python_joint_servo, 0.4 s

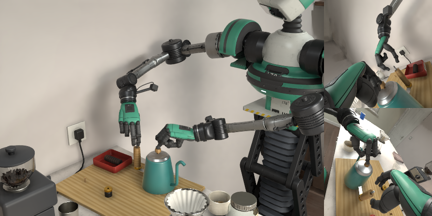R joints 42 74 -51 94 106 -54 -47, 459 -332 170, 0 3 -100, 59 80 2, 42, tips 15 18 124, 23 75 125, 6 75 125, -10 40 66, -22 39 60. L joints 75 10 -112 94 -24 -42 110, 440 -219 172, 44 -48 -76, -51 56 -65, 0, tips 21 -44 80, 17 -51 125, 6 -44 75, -10 -40 66, -22 -39 60. Torso joints 460. Base. Camera 1292 697 811, -64 -68 -37, -72 69 -1
right.servo_j([0.728, 1.294, -0.896, 1.647, 1.843, -0.950, -0.826])
right.gripper.move(0.042)
right.move_thumb(0.015, 0.018, 0.124)
right.move_index(0.023, 0.075, 0.125)
right.move_middle(0.006, 0.075, 0.125)
right.move_ring(-0.010, 0.040, 0.066)
right.move_little(-0.022, 0.039, 0.060)
left.servo_j([1.302, 0.166, -1.954, 1.636, -0.422, -0.739, 1.913])
left.gripper.move(0.000)
left.move_thumb(0.021, -0.044, 0.080)
left.move_index(0.017, -0.051, 0.125)
left.move_middle(0.006, -0.044, 0.075)
left.move_ring(-0.010, -0.040, 0.066)
left.move_little(-0.022, -0.039, 0.060)
torso.move(0.460)
base.move(0.000, 0.000, 0.000)

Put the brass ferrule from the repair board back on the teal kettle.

right.servo_j([0.955, 1.068, -0.962, 1.421, 1.666, -1.031, -0.624])
right.move_middle(0.006, 0.076, 0.125)
right.move_little(-0.021, 0.039, 0.059)
left.servo_j([1.297, 0.160, -1.959, 1.622, -0.418, -0.731, 1.913])
left.move_thumb(0.021, -0.045, 0.080)
left.move_index(0.017, -0.048, 0.123)
left.move_middle(0.006, -0.043, 0.075)
left.move_ring(-0.010, -0.040, 0.067)
left.move_little(-0.022, -0.039, 0.059)
torso.move(0.458)
